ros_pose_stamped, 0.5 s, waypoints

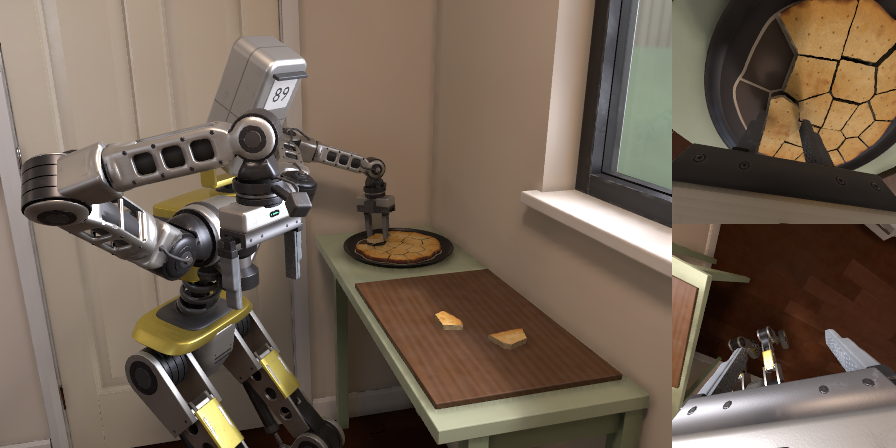R 358 -345 317, 0 0 -100, -13 -99 0, 110. L 77 646 47, 8 -1 -100, 99 -8 8, 46. Base. Camera 815 -972 650, -46 84 -31, 88 47 -2
right_pose: {position: {x: 0.3576, y: -0.3450, z: 0.3174}, orientation: {x: -0.998, y: 0.063, z: 0.001, w: 0.001}}
right_gripper: {position: 0.1100}
left_pose: {position: {x: 0.0773, y: 0.6462, z: 0.0469}, orientation: {x: 0.736, y: 0.676, z: 0.025, w: 0.031}}
left_gripper: {position: 0.0459}
base: {forward: 0.0000, left: 0.0000, turn_left: 0.000}

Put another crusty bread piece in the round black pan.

left_pose: {position: {x: 0.0772, y: 0.6459, z: 0.0298}, orientation: {x: 0.736, y: 0.675, z: 0.029, w: 0.030}}
left_gripper: {position: 0.0439}
